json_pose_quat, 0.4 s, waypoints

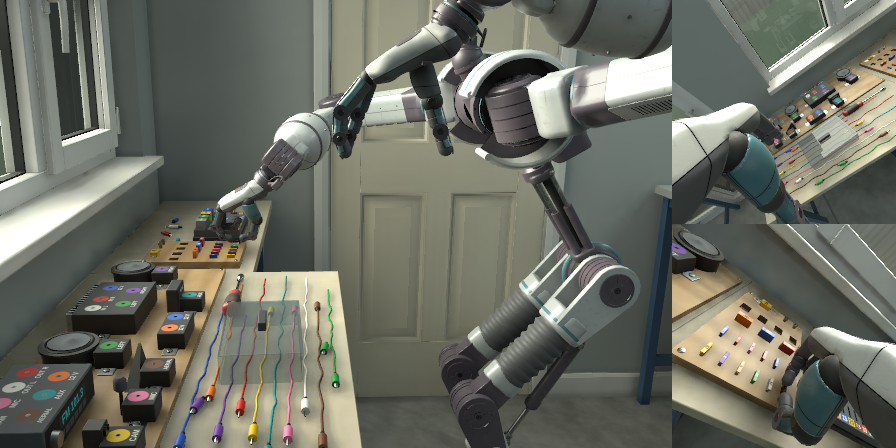R 709 -117 24, 5 -9 -99, 100 -3 5, 4, tips 24 38 133, 27 72 136, 9 54 93. L 362 582 369, 0 0 -100, -100 0 0, 119, tips 22 14 152, 30 -130 154, 6 -130 154. Base. Camera 445 1503 487, 0 -97 -25, -100 0 0
{"right": {"position": [0.709, -0.117, 0.024], "rotation": [0.050, 0.718, 0.694, -0.012], "gripper": 0.004, "thumb": [0.024, 0.038, 0.133], "index": [0.027, 0.072, 0.136], "middle": [0.009, 0.054, 0.093]}, "left": {"position": [0.362, 0.582, 0.369], "rotation": [0.002, 0.706, -0.709, 0.001], "gripper": 0.119, "thumb": [0.022, 0.014, 0.152], "index": [0.030, -0.130, 0.154], "middle": [0.006, -0.130, 0.154]}, "base": [0.000, 0.000, 0.000]}

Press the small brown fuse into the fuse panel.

{"right": {"position": [0.709, -0.120, 0.025], "gripper": 0.000, "thumb": [0.025, 0.048, 0.129], "index": [0.029, 0.064, 0.131], "middle": [0.009, 0.053, 0.089]}}
